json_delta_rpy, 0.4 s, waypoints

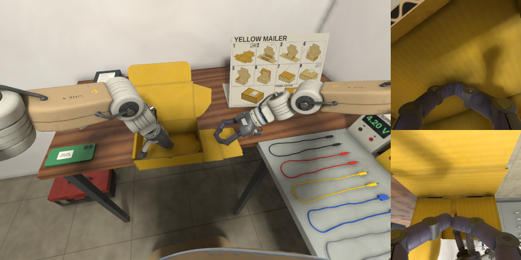R 454 -164 920, 15 74 -65, -98 20 0, 0, tips 0 -12 140, 0 1 136. L 483 25 878, 25 -18 -95, 53 85 -2, 0, tips 0 4 144, 0 -5 146. Base. Camera 94 -17 1412, 63 -12 -76, -19 -98 0

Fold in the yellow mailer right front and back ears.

{"right": {"position": {"x": -4.3, "y": -11.4, "z": 4.0}, "rotation": {"roll": -0.3, "pitch": 0.4, "yaw": -3.4}, "grip": 0.18, "thumb": {"thumb_x": 0.0, "thumb_y": -8.8, "thumb_z": 6.2}, "index": {"index_x": 0.0, "index_y": 18.5, "index_z": 11.1}}, "left": {"position": {"x": 0.4, "y": 2.0, "z": 0.0}, "rotation": {"roll": 0.2, "pitch": 0.3, "yaw": 0.1}, "thumb": {"thumb_x": 0.0, "thumb_y": -29.2, "thumb_z": -19.7}, "index": {"index_x": 0.0, "index_y": 42.9, "index_z": -33.8}}, "base": {"forward": -0.1, "left": 0.0, "turn_left": 0.0}}
